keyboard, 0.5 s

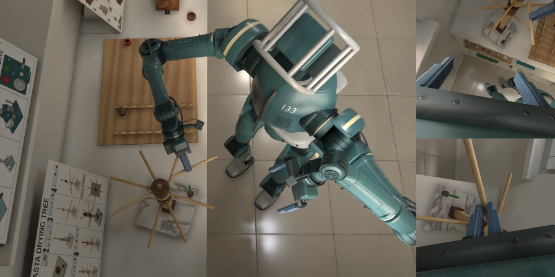R -57 1291 390, 29 74 -61, 32 -67 -67, 9. L 209 1140 278, -52 85 -9, -15 1 99, 110. Base. Camera 1614, 1 94 35, 100 -1 0

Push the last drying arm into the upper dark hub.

R> d8 r6 s12 k1 q3 x9
